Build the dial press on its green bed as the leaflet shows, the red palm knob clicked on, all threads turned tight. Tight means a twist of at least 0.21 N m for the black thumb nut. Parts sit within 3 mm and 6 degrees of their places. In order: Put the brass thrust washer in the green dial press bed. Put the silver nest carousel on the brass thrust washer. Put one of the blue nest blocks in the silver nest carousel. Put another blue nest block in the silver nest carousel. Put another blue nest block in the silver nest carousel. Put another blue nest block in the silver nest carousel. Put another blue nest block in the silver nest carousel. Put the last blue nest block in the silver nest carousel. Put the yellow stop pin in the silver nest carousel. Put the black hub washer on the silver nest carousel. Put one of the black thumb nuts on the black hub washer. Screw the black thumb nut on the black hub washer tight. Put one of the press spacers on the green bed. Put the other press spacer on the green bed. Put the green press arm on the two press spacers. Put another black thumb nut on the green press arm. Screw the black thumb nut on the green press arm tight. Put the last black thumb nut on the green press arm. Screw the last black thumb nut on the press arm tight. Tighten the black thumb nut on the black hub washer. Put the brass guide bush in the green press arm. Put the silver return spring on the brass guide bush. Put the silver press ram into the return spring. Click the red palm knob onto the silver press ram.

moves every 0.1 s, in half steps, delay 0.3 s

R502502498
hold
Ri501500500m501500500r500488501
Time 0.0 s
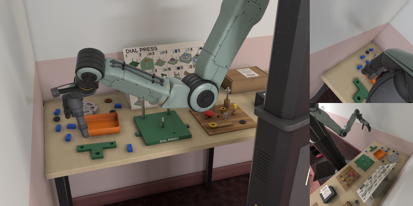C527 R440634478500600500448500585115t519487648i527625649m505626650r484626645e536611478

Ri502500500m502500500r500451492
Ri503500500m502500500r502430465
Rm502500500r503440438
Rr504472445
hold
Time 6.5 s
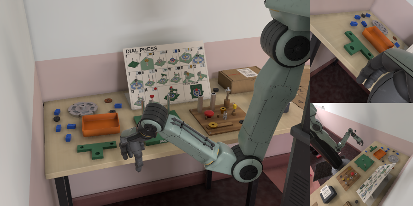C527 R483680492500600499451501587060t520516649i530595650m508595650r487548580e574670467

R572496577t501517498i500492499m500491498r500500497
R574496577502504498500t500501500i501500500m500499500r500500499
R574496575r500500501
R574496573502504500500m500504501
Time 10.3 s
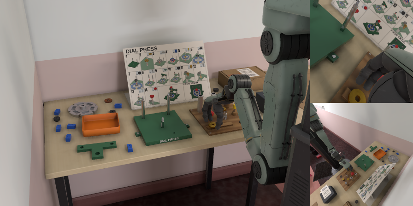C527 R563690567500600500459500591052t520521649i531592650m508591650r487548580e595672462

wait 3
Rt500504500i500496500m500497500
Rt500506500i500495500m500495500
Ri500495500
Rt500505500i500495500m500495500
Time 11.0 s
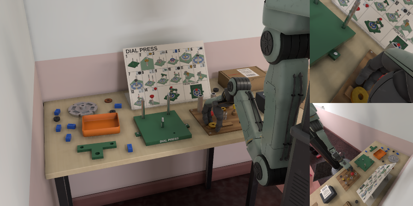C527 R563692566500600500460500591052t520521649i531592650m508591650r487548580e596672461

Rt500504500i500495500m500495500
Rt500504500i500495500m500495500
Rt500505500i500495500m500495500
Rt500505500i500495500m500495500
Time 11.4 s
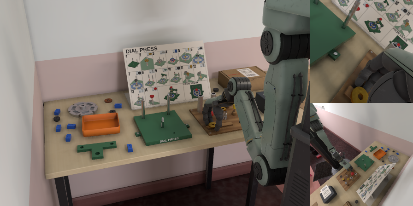C527 R563692566500600500460500591041t520526649i531586650m508586650r487548580e596672461

Rt500501500i500495500m501500500
Rt500505499i499498499m500498499r500500499
Rt500511497i499496498m500496498r500500497
Rt501518496i499494498m499493497r500500496
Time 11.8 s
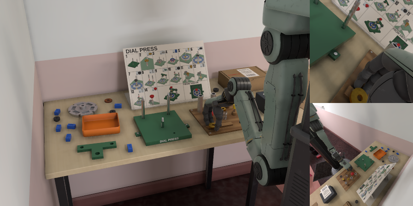C527 R563692566500600500460500591033t520528649i531580650m508581650r487548580e596672461

R502494498r500500496
R502478498i499492498m500492497r500500496
R492466499r500500497
R474460498r500500497
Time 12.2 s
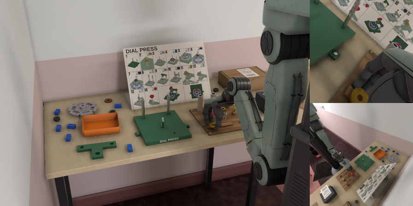C527 R563692566500600500460500591031t520530649i531580650m508581650r487548577e596672461

R450458494m500493498r500501497
R426460493
R412464492r500501497
R404468492
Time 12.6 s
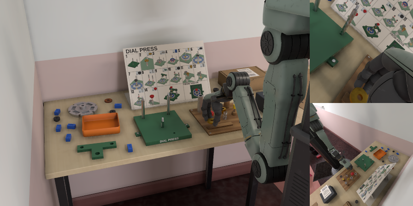C527 R561685566500600500460500591031t520530649i531580650m508580649r487548573e595672465

R402472491r500501497
R400476491
R405480490
R411486490r499502499
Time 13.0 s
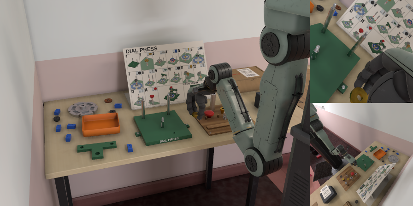C527 R542677565501600500460500592031t520530649i531580650m508581650r487550570e591672475

R422492493
R438496495
R456502494
R470508495
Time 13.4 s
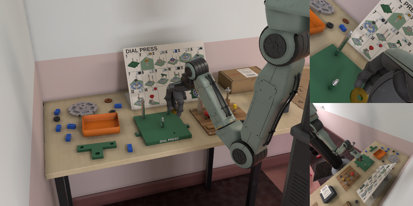C527 R520672564501600500460500592031t520530649i531580650m508581650r487551567e581670485

R486508497
R496504498
R500500498500500502500
R502500498
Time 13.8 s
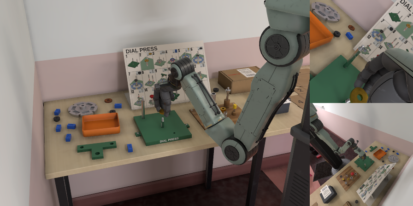C527 R509672564501600500460500592031t520530649i531580650m508581650r486552567e575668487

hold
R502508498
R502520500
R502532502
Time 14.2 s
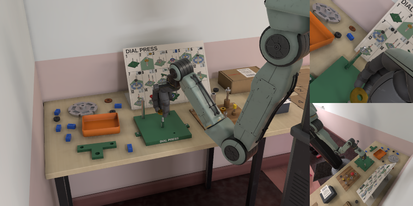C527 R508673563500600500460500592031t520530649i531580650m508581650r486552567e575668487

R502538500
R502536500
R500526498
R500518496
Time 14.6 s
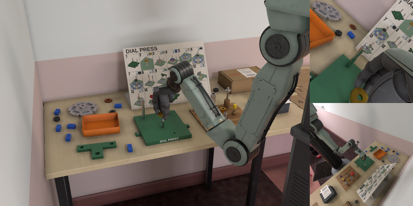C527 R508677564500600500460500592031t520530649i531580650m508581650r486552567e577669486

R500510498
R502508498
R502508498
R500506498
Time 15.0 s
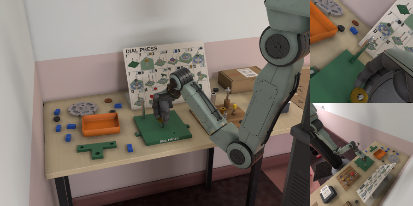C527 R508683564500600500460500591031t520530649i531580650m508581650r486552567e579670483

hold
hold
hold
R502512498
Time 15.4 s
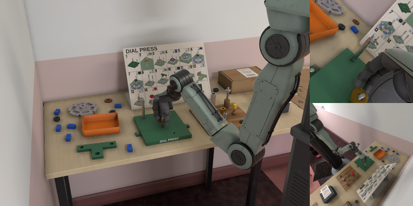C527 R508684564500600500460500591031t520530649i531580650m508581650r486552567e580670483

R502524496
R502524496
R500518498
R500512498t502515496
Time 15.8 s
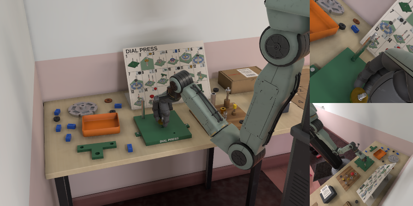C527 R508686564500600500460500591031t520530649i531580650m508580650r486552567e580670483

hold
hold
hold
hold
